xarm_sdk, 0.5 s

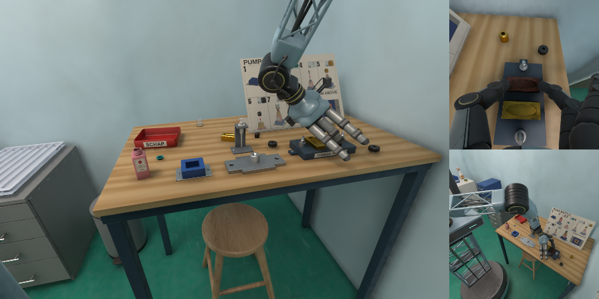R 573 582 56, 69 5 -72, 8 -100 0, 58, tips 0 -42 176, 30 125 157, 0 40 178, -30 125 157. Base. Camera 183 -10 338, 9 89 -45, 99 -12 -4
arm.set_servo_cartesian([573.3, 582.1, 56.3, 179.9, -44.0, 4.5])
arm.set_gripper_position(323)
arm.move_thumb(0.0, -41.7, 175.6)
arm.move_index(30.3, 124.7, 156.8)
arm.move_middle(0.0, 39.5, 177.9)
arm.move_ring(-30.3, 124.6, 157.1)
base.move(0.0, 0.0, 0.0)

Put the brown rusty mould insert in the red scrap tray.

arm.set_servo_cartesian([572.9, 582.6, 54.5, 180.0, -43.9, 4.5])
arm.set_gripper_position(242)
arm.move_thumb(0.0, -33.1, 175.6)
arm.move_index(30.3, 124.3, 157.2)
arm.move_middle(0.0, 30.8, 177.9)
arm.move_ring(-30.3, 124.6, 157.2)
base.move(0.1, 0.0, 0.0)
